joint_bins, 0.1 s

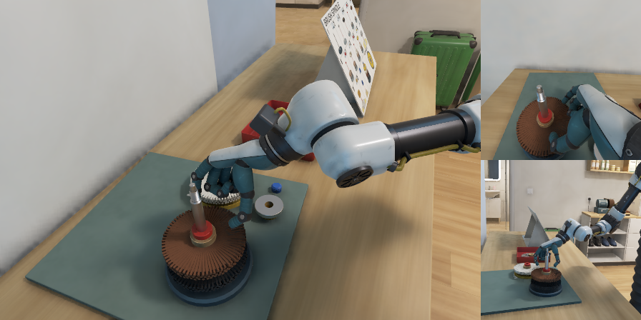R joints -2 29 94 7 -47 77, 496 -424 889, 46 31 -83, 57 -82 0, 43, tips 14 7 118, 15 87 119, 6 44 73, -10 40 63, -21 39 58. Torso joints 435. Base. Camera 513 -91 1250, -15 -77 -62, -97 24 -6

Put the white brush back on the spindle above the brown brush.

124 138 125 136 135 130 110 128 128 128 128 128 128 128 128 128 128 128 129 128 128 128 128 128 128 128
